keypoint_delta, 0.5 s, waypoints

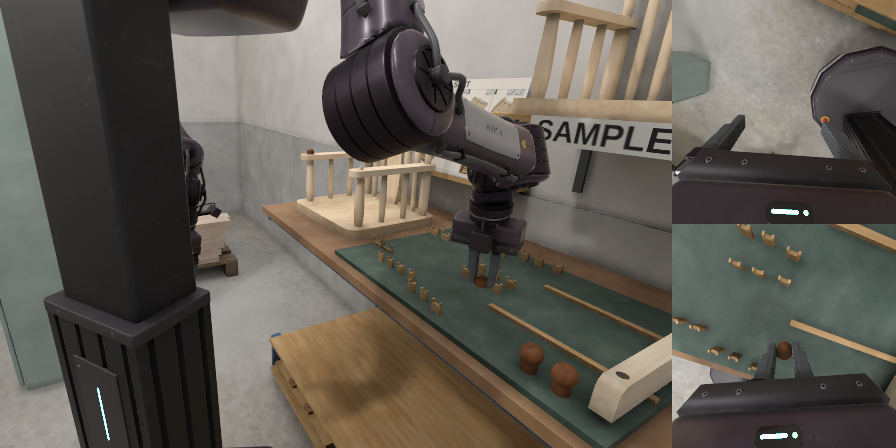R 279 307 623, 11 98 14, 81 -1 -59, 22. L -364 404 804, -21 97 9, 71 22 -67, 110. Base. Camera 1162, 1 32 95, 100 -3 0

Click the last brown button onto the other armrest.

R423428655530497494494497518 L500500501 B500500500
